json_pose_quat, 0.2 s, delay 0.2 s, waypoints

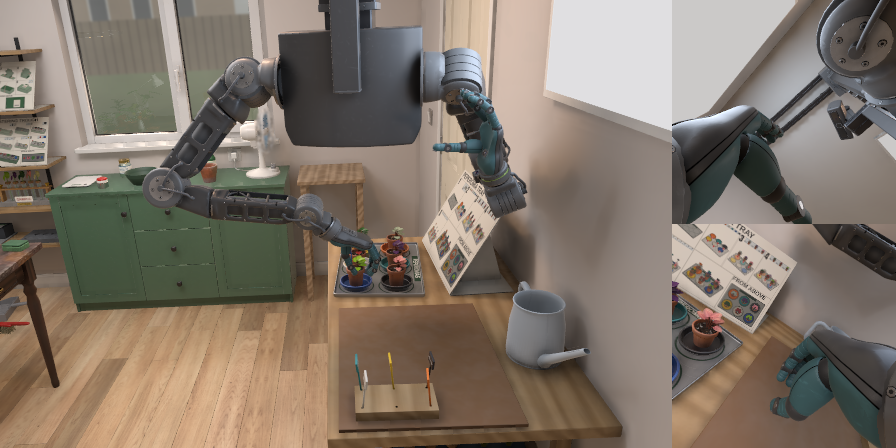R 52 14 1062, -8 12 -99, -18 97 13, 24, tips 15 27 125, 21 66 125, 4 67 125, -13 67 121. L 234 227 1481, 35 -84 42, -1 -45 -89, 96, tips 15 12 123, 21 -106 124, 4 -106 125, -13 -107 122. Base. Camera 1347 162 1688, -92 -15 -36, -14 99 -4
{"right": {"position": [0.052, 0.014, 1.062], "rotation": [0.034, 0.094, -0.993, -0.064], "gripper": 0.024, "thumb": [0.015, 0.027, 0.125], "index": [0.021, 0.066, 0.125], "middle": [0.004, 0.067, 0.125], "ring": [-0.013, 0.067, 0.121]}, "left": {"position": [0.234, 0.227, 1.481], "rotation": [0.088, -0.152, 0.516, -0.838], "gripper": 0.096, "thumb": [0.015, 0.012, 0.123], "index": [0.021, -0.106, 0.124], "middle": [0.004, -0.106, 0.125], "ring": [-0.013, -0.107, 0.122]}, "base": [0.000, 0.000, 0.000]}

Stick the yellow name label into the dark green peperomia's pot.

{"right": {"position": [0.159, 0.040, 1.062], "rotation": [0.046, 0.097, -0.992, -0.063]}, "left": {"position": [0.235, 0.226, 1.480], "rotation": [0.089, -0.154, 0.517, -0.837]}}
